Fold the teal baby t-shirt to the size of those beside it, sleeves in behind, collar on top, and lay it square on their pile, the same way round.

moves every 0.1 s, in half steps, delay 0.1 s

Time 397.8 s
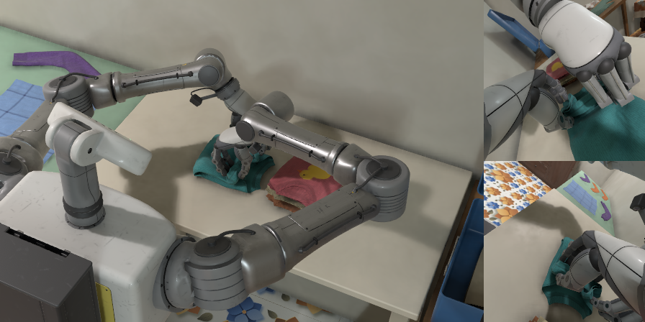C544 R504844598513599493412514546024t516534632i524572634m506575634r489573632e573778523 L515843621513599493413514546038t514477634i525422635m507422635r489422632e406800610

Rt499497501i501500501r500497500
Rt499497501r500497500
Rm500499500
Rr500498500
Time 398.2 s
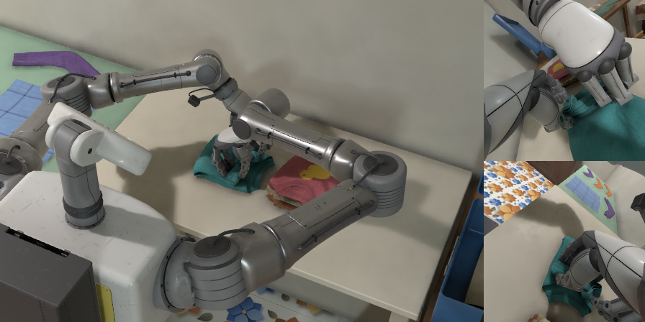C544 R504844598514599492413516546026t515530634i525572635m506574635r489568632e573777524 L515843621513599493413515546038t514477634i525422635m507422635r489422632e405800610

Rt500499500
hold
R501498499 L501498496499500499500
R503498497498500496500 L503498494498500496500
R506498497497500494500t500499500 L505498494497500494500
R506496497495500493500 L505498494497500494500
